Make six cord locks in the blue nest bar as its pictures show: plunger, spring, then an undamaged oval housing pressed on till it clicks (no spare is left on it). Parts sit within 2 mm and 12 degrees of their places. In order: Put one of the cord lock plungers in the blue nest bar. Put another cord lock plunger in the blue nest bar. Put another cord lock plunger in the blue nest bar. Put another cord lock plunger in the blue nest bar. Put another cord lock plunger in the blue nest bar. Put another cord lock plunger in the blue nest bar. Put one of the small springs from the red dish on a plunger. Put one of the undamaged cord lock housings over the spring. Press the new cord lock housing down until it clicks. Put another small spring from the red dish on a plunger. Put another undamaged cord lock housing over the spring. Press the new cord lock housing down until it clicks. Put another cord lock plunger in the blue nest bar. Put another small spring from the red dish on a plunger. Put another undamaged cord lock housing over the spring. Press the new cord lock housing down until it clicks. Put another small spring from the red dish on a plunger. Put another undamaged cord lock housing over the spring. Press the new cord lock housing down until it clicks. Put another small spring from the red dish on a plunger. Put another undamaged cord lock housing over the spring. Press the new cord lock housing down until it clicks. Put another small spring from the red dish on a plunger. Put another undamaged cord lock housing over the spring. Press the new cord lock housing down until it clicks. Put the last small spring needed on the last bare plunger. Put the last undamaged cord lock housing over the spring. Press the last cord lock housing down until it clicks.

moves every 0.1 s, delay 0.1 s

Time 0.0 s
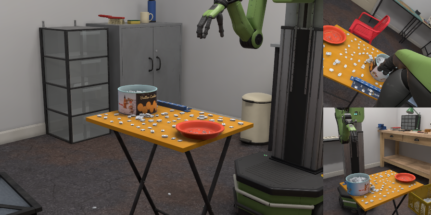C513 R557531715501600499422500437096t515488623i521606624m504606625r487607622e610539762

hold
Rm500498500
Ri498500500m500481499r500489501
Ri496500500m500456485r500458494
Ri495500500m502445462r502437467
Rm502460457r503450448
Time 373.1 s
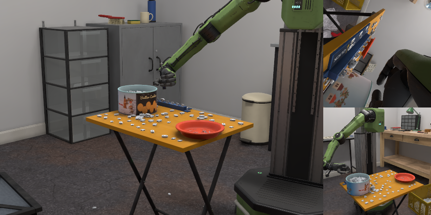C513 R497585711435510424576498435004t517533606i518561608m506543574r490540566e558529750

R501481499e501479500
R501489500e502487500
R501496500
hold
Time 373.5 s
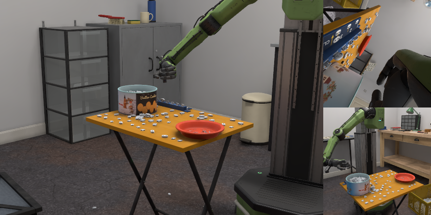C513 R497578711435510425575499434004t517533606i518561608m506543574r490540566e559520750

hold
hold
hold
B500500501
B500500511
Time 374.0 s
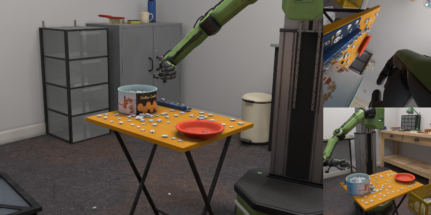C513 R497578711435510425575499434004t517533606i518561608m506543574r490540566e559520750

B500500528
R500500498 B500500544
B500500548
B500500539
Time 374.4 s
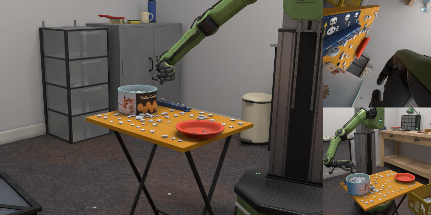C513 R496578696442510419581499441004t517533606i518561608m506543574r490540566e555520743

B500500521
hold
R500500502
hold
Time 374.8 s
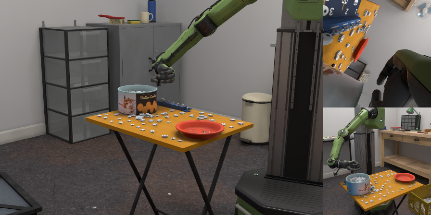C513 R496578688446510416584499446004t517533606i518561608m506543574r490540566e551520736

hold
hold
hold
R507500506502497494500t500493500i499507500
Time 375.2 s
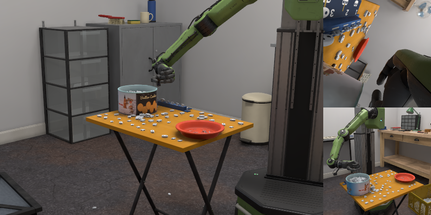C513 R496578688446510417584499446004t517533606i518561608m506543574r490540566e552520736

R514501512505495487500
R519505511508496481500
R521511504511498476500
R518517492513502473500
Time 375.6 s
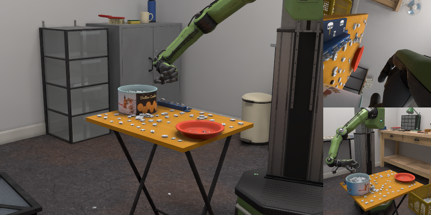C513 R503581692454528416585485449014t517526606i517568608m506543574r490540566e552517740

R514519483513507474500
R510520475513510475500
R508519472514512476500
R506516470514514477500
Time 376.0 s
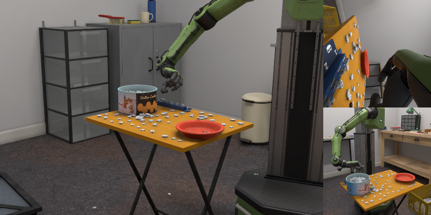C513 R508590684462559429568466436015t518526606i517568608m506543574r490540566e552514743

R507513469514515478500
R508511470514517479500
R509508472513519480500
R510506474512520481500
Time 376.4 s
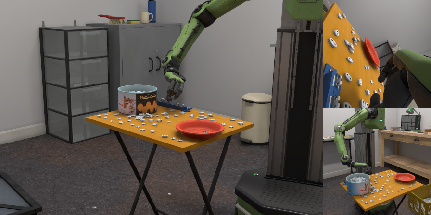C513 R512597672471582451539463416015t518526606i517568608m506543574r490540566e550511744

R512504476511521483500
R514503480510523484500
R516501484509524485500
R518500487508525486500
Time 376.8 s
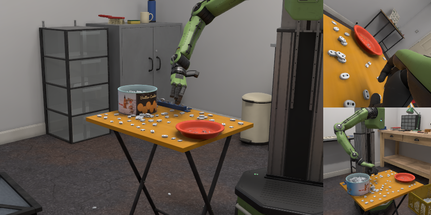C513 R518599663482594472500472404015t518526606i517568608m506543574r490540566e549508744

R519498490508526487500
R520496494507527487500
R520493497505526489500
R517493499504522491500
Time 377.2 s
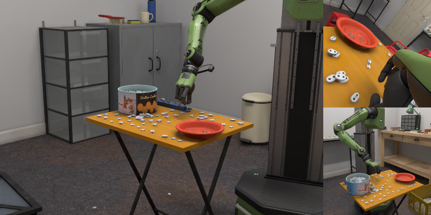C513 R526598660493599487459485410015t518526606i517568608m506543574r490540566e550508745

R512494501503516494500
R506497501501508497500
hold
R500500500500500500500
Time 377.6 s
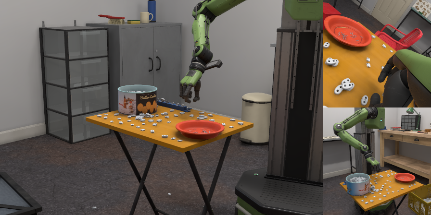C513 R531596660499600491442492419015t518526606i517568608m506543574r490540566e550508746

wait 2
R500501500
R500507500e500508500
R500515500e500515500
R500520500e499520500
R500518500e499518500
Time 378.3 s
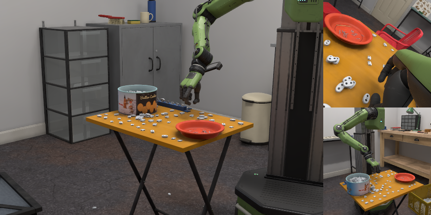C513 R531599660499600491442492419015t518526606i517568608m506543574r490540566e551511746

R500511499e499511500
hold
hold
hold
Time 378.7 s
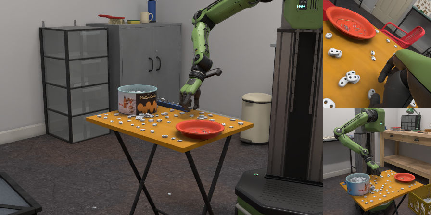C513 R531604660499600491442492419015t518526606i517568608m506543574r490540566e550517746

hold
hold
R500500501
hold
hold
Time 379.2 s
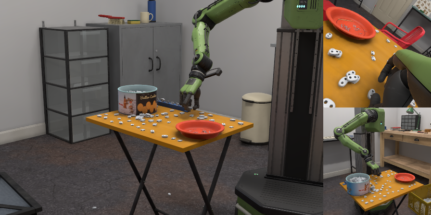C513 R531604660499600491442492419015t518526606i517568608m506543574r490540566e550516746

hold
R500502500
R500508500e501509500
R501515500e499515500
R500516500501500500500e498517499
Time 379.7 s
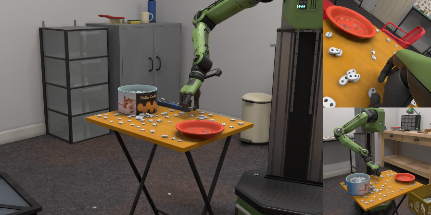C513 R531605661499600491442491419015t518526606i517568608m506543574r490540566e551518746

R500510499e499511499
hold
hold
hold
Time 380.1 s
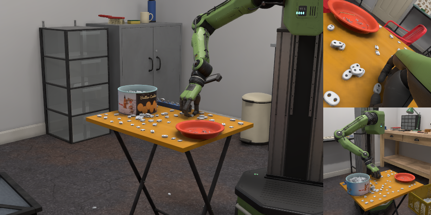C513 R531610660498600491442492419015t517526606i517568608m506543574r490540566e550522746

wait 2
R500501500
R499501500
R499501500500500500500t500499501
hold
Rt499499501
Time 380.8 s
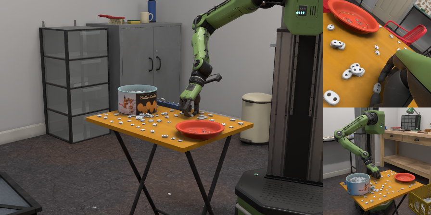C513 R531610660498600491442492419015t517526606i517568608m506543574r490540566e550522746

hold
R500501500t500504501i501496500
Ri500495500
R500500500t500504500i500495500
Rt500503500
hold
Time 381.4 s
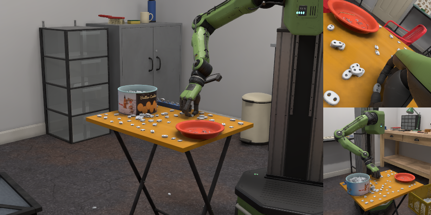C513 R531610661498600491442492419009t517530607i518563608m506543574r490540566e550522746

Rt500501498i501496498m500500499r500500499
Rm500500498r500500498
Rt501502498i501495498m500500497
Rt501504499r500500498
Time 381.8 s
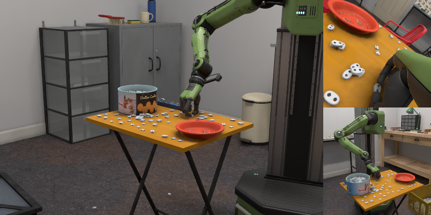C513 R531610660498600491442492419009t517529606i518562607m506543573r490540565e550522746

Ri500495499m500500498r500501498
Rt500505498i501494498m500500497r500500497
Rr500500497
Rt500506497i501493497m500500497r500500497
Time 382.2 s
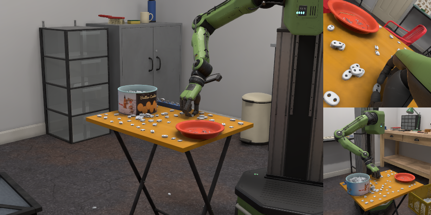C513 R531610660498600491442492419008t518530607i518562608m507543569r490541562e550522746

Rm500500497r500501497
Rt500505497i501494497m500500497
Rt500503498i501495498m500500497r500501498
R500495500m500501498r500501498e501495500
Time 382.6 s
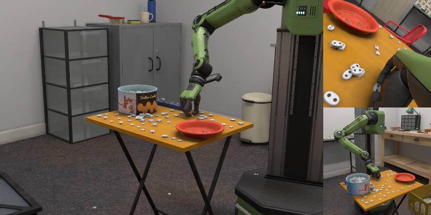C513 R531610660498600491442492419008t518530607i518562608m507543566r490541558e550522746

R500487500e501487500
R500480500m500501499e499479500
R500478501t500502498i501496498e499477500
R500482501r500500501e502482501
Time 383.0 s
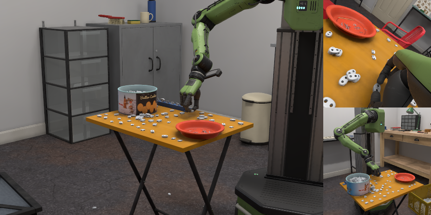C513 R531604660498600491442492419009t518530607i518562608m507544564r490542557e550517746

R500490500t499501499m500500501e502491501
Re501498500
hold
Rt500502498m500500501
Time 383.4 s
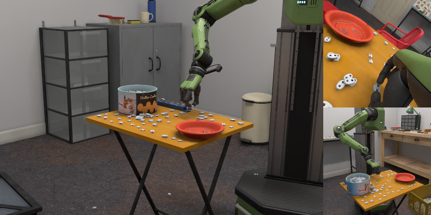C513 R531600661498600491442492419009t518530607i518562608m507544564r490542557e550512746

Ri500495498
hold
Rm500500499 B500500493
B500500477
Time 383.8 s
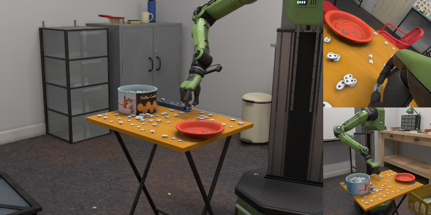C513 R531600660498600491442492419009t518530606i518562608m506544565r490542557e550512746

R500500501 B500500459
B500500448
B500500449
B500500461
